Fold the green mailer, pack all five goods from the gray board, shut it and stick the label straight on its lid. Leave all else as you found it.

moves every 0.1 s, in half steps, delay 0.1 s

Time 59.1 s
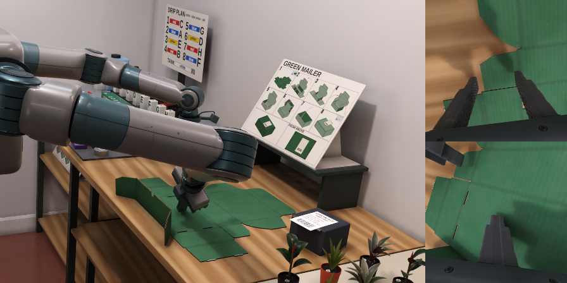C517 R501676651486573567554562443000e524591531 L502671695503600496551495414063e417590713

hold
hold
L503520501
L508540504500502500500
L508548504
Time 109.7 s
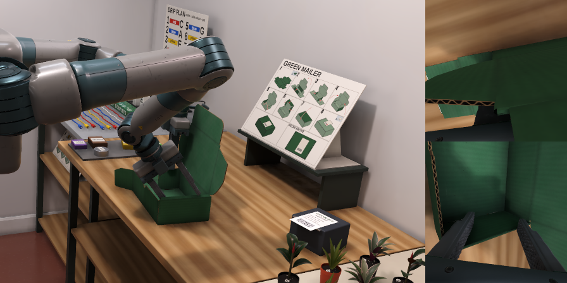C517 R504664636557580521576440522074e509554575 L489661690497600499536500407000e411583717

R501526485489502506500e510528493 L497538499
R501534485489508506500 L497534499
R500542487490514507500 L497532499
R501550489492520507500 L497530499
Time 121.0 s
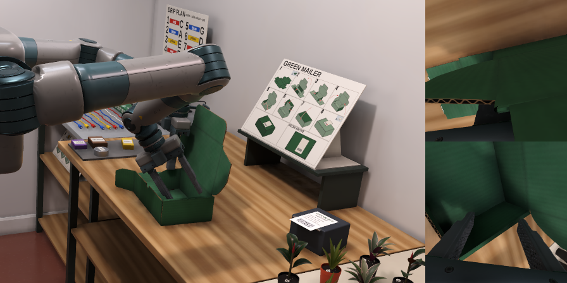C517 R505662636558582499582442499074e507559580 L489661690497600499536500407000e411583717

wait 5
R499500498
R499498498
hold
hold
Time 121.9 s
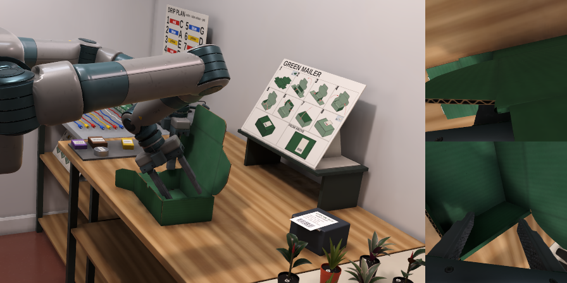C517 R505662636558582499582442499074e507559580 L489661690497600499536500407000e411583717

hold
R496494533503502501475 L485496492
R493490563504506507469 L471470488499498503500
R489496564507514517500 L438462476500496500500
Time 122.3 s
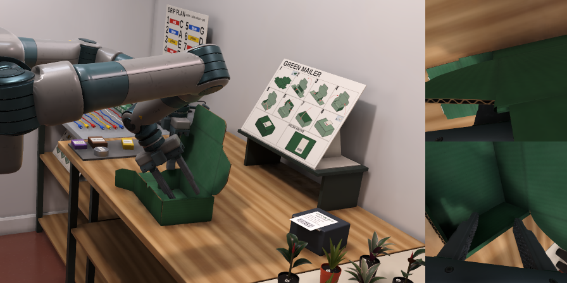C517 R505662638557582499582443499045e506559580 L489660690497600499536500407000e411583717

R485502540510522526493 L409460466503494495500e435480533
R484510509515528533500 L386470457504494492500e416486539
R488514495517530539494 L377482451504494492500e415492535
R489516493517530541500 L377488449503494491500e414496532
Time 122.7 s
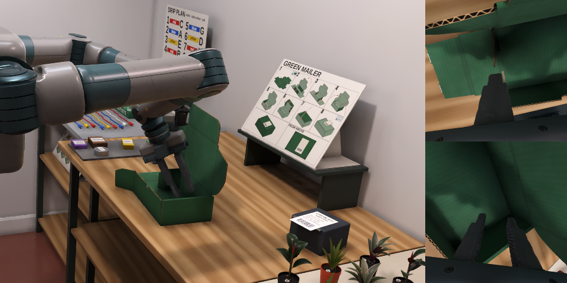C517 R503662645546589497588455486030e506561581 L475655685499600500539500408000e402580722

R490516495517530541494 L377492451503494491500
R488516495517530541500 L385506455503494491500
R487514493517530541494 L397518459502494493500
R487514493517530541500 L428520470
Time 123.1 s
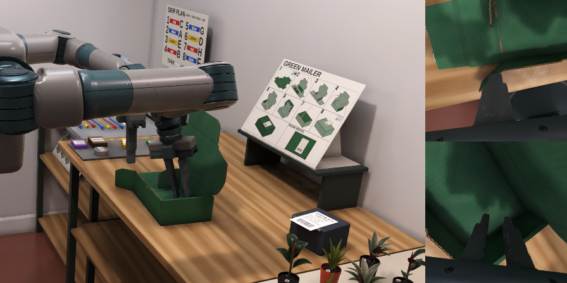C517 R501665644525597500592477468018e512566572 L457655678505600503542500409000e388580727

R490514495517530541493 L460514481
R488514495517530541500
R489512497517530541497
R489510497517530539500
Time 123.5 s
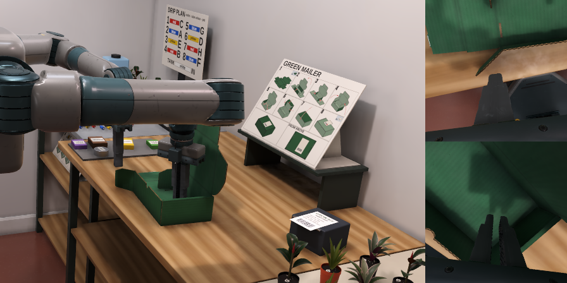C517 R499667644503600506588500452006e517572562 L450657675506600503543500410000e382582728

R489510499518530538494
R489516497516530537500
R489522499515526535500
R491538499510520526500
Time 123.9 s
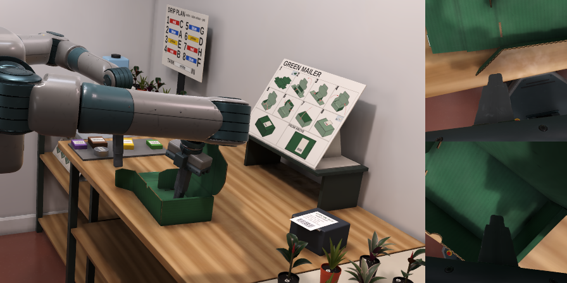C517 R498669644485597516577522440000e521580553 L450657675506600503543500410000e382582728

R494552500
R494562500
R496562501
R496546499
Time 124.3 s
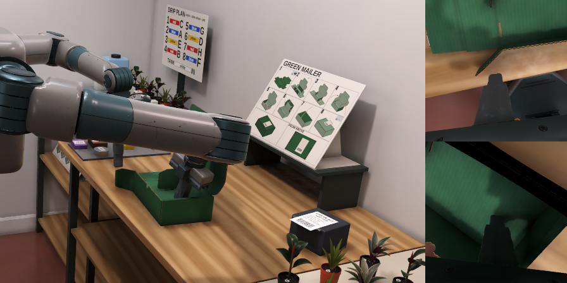C517 R497677644477595520570531436000e521588549 L450657675506600503543500410000e382582728

hold
R497532499
hold
hold
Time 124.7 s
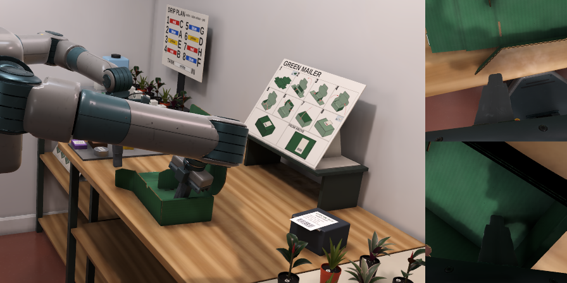C517 R497678644477595521570531436000e520590549 L450657675506600503543500410000e382582728

hold
L529486518500498487500
L560474536500498475500
L590472553499496463500
L604480564497496457500e464504505
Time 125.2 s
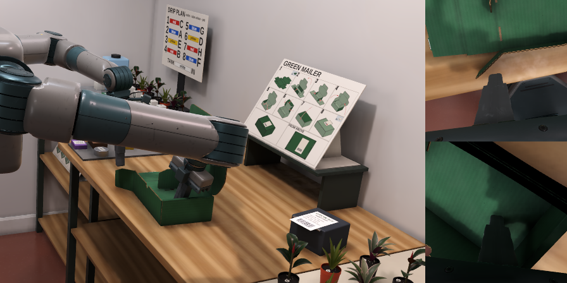C517 R497678644477595521570531436000e520590549 L453656677511599503544498410000e381582729

L612490567498494453500e462510506
L614494569497494451500
L614500569499494450500
L609510566498496453500
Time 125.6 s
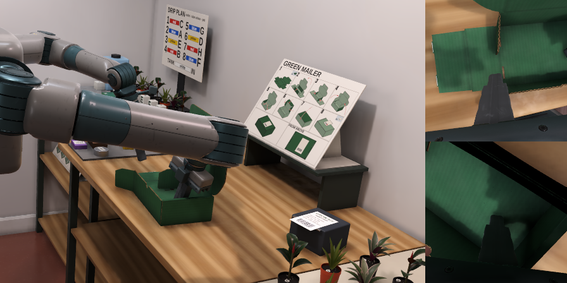C517 R497678644477595521570531436000e520591549 L469654686533594502544486411000e375583730

L583544551499496463500
L553582536
L526614517500498487500e501562489
L511624503503500495500e510562486
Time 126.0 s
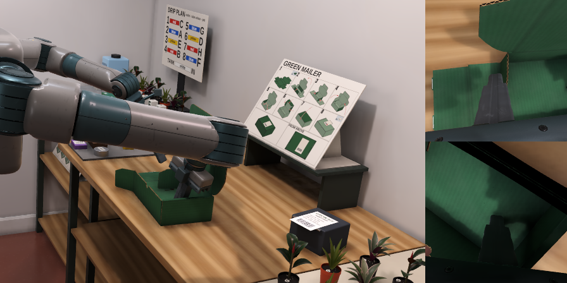C517 R497678644477595521570531436000e520591549 L483658695552585502542476413000e372589729

L507598483511500503500e533548485
L508560466521500508500
L513526454531500513500
L515508449534500514500
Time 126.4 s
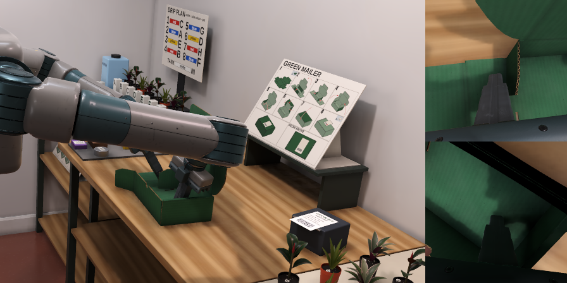C517 R497678644477595521570531436000e520591549 L485674694552585505542480412000e376597727

L525502446530500514500
L534500447522500510500
L546500454
L552502465
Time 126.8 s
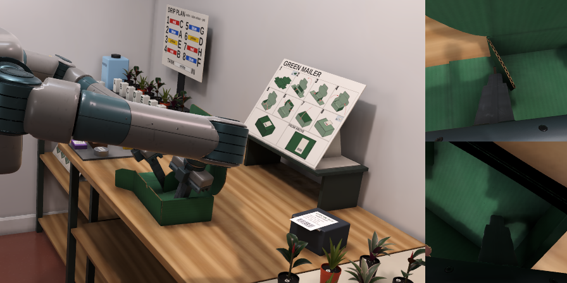C517 R497678644477595521570531436000e520591549 L488676686546587519543497410000e391600723

L554500479
L551500488e548496480
L536500495e532494488
hold
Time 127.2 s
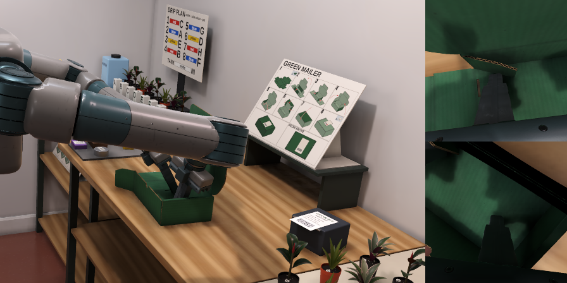C517 R497678644477595521570531436000e520591549 L496676682545587522543500410000e401602719

L508500499
hold
hold
L501498502
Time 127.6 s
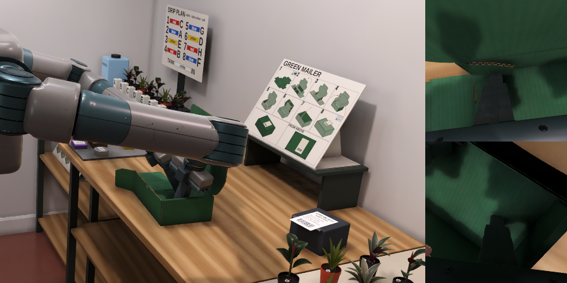C517 R497678644477595521570531436000e520591549 L498676681545587522543500410000e403601718

L480492504
L456482508
L438460522
L434442536
